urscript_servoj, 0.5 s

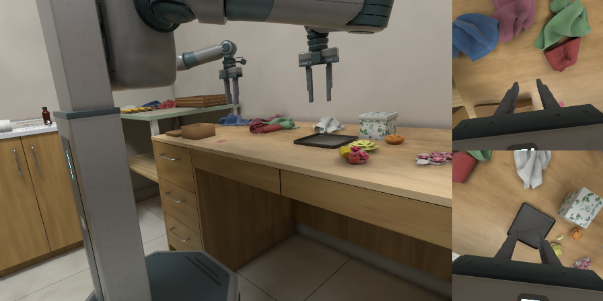R joints 75 45 -73 104 79 -98 35, 607 -267 890, 3 -2 -100, 36 -93 2, 50. L joints 75 41 -74 101 80 -98 57, 615 236 881, 0 0 -100, 0 -100 0, 49. Torso joints 667. Base. Camera -282 -832 962, 60 77 -23, 77 -63 -9
servoj([1.3063, 0.7929, -1.2725, 1.8172, 1.3817, -1.7149, 0.6156]) # right
rq_move(155) # right
servoj([1.3044, 0.7234, -1.2835, 1.7634, 1.3902, -1.7097, 0.9994]) # left
rq_move(158) # left
set_torso([0.667])
set_base([0.000, 0.000, 0.0000])

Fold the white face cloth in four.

servoj([1.3233, 0.7449, -1.3067, 1.7545, 1.3257, -1.6781, 0.2345]) # right
set_base([0.000, 0.000, -0.0003])
